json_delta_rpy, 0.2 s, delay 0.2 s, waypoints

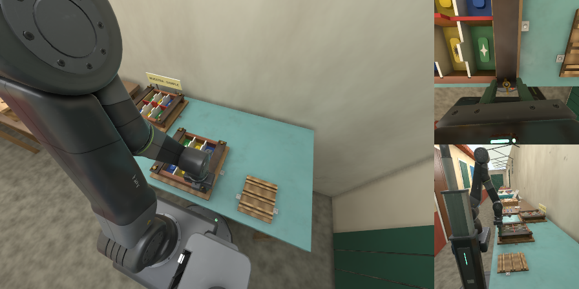R -9 -231 89, 0 1 -100, -100 -9 0, 42. Base. Head -68 56. Camera -145 -68 710, 21 -52 -83, -93 -37 0

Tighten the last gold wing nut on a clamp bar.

{"arm": {"position": {"x": -9.7, "y": -7.9, "z": 10.5}}, "base": {"forward": 0.1, "left": -0.3, "turn_left": 0.0}, "head": {"pan": 0.1, "tilt": 0.0}}
